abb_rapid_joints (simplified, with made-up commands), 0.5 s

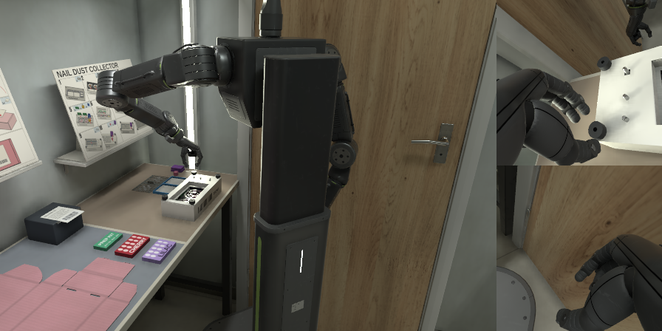R joints -19 15 -37 46 -79 -19 144, 124 -213 525, -13 22 -97, 89 -41 -22, 22, tips 12 15 104, 13 64 105, 5 37 62, -9 34 55, -18 33 49. L joints 72 43 -111 93 115 -38 -72, 425 115 870, 0 0 -100, 18 98 0, 27, tips 13 -19 104, 20 -59 105, 5 -59 105, -8 -34 55, -18 -33 50. Torso joints 829. Base. Camera -882 588 1400, 81 -46 -36, -48 -88 2
T_ROB_R: MoveAbsJ [-19.0,15.3,-37.2,45.6,-79.2,-19.4,143.7], v10, fine, tool0;
T_ROB_R: g_MoveTo 22.4;
T_ROB_R: Set_thumb [12.4,15.3,104.2];
T_ROB_R: Set_index [12.5,63.7,105.5];
T_ROB_R: Set_middle [5.4,36.8,62.0];
T_ROB_R: Set_ring [-8.7,33.9,55.2];
T_ROB_R: Set_little [-18.5,33.5,49.3];
T_ROB_L: MoveAbsJ [72.2,43.0,-110.6,93.4,114.6,-37.5,-71.6], v10, fine, tool0;
T_ROB_L: g_MoveTo 27.5;
T_ROB_L: Set_thumb [12.8,-19.4,104.4];
T_ROB_L: Set_index [20.3,-59.5,105.5];
T_ROB_L: Set_middle [5.0,-59.5,105.0];
T_ROB_L: Set_ring [-8.0,-33.9,55.2];
T_ROB_L: Set_little [-17.7,-32.7,50.1];
Set_torso [828.7];
Set_base [0.0,0.0,0.0];

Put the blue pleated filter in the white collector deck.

T_ROB_R: MoveAbsJ [-19.0,15.2,-37.2,45.6,-79.2,-19.3,143.6], v10, fine, tool0;
T_ROB_R: Set_thumb [12.3,15.3,104.2];
T_ROB_R: Set_index [12.5,63.8,105.5];
T_ROB_R: Set_middle [5.4,36.1,61.9];
T_ROB_R: Set_ring [-8.7,34.0,55.4];
T_ROB_R: Set_little [-18.0,33.6,48.7];
T_ROB_L: MoveAbsJ [73.6,47.5,-115.3,93.5,107.8,-22.6,-49.2], v100, fine, tool0;
T_ROB_L: g_MoveTo 27.7;
T_ROB_L: Set_thumb [13.4,-19.6,104.3];
T_ROB_L: Set_index [20.3,-59.4,105.5];
T_ROB_L: Set_middle [5.0,-60.1,105.5];
T_ROB_L: Set_little [-17.5,-32.8,50.2];
